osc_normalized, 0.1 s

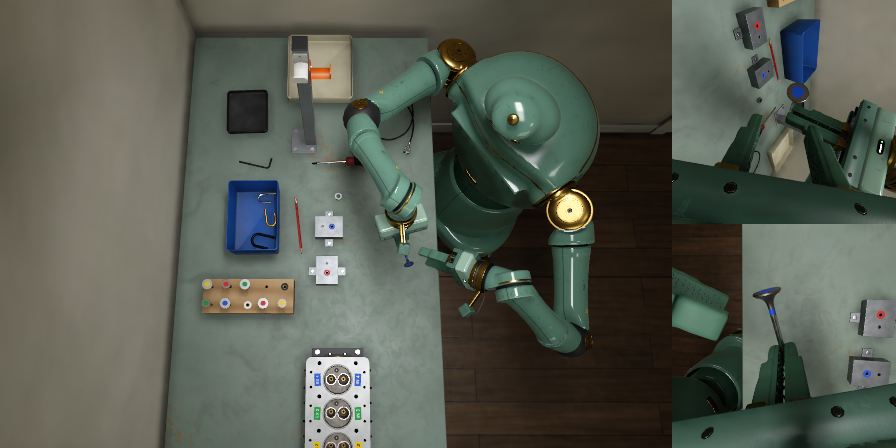R 528 77 238, 4 27 -96, 95 -32 -5, 4. L 503 147 259, 42 -75 -51, 19 -47 86, 45. Base. Camera 801 202 1447, -13 -20 -97, -83 55 0

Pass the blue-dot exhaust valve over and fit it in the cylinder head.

[-0.009, -0.007, -0.027, 0.026, 0.007, 0.000, 1.00, 0.007, -0.012, -0.008, -0.001, -0.007, -0.005, 0.18, 0.000, 0.000, 0.000]
